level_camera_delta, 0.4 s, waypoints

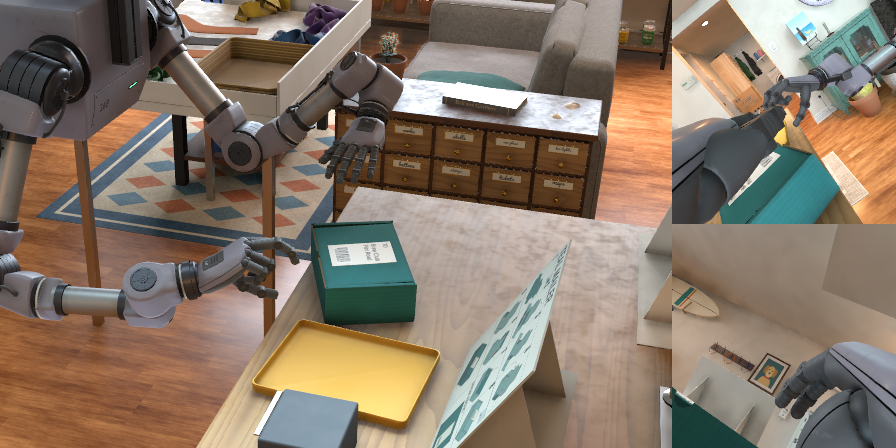R -73 854 1462, 89 44 11, 44 -90 5, 62, tips 15 8 125, 24 85 126, 5 86 125, -11 40 66, -27 38 59. L 43 831 1777, -11 94 -32, 28 34 90, 29, tips 55 -104 74, 30 -143 97, 5 -153 102, -20 -144 98, -44 -120 88. Base. Camera 1781, 1 46 89, 100 -2 0

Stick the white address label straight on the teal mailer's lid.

R492491489500501500501t500500500i500500500m500500500r500500499l500500500 L494487530500496501501t500500500i500500500m500500500r500499499l500498497
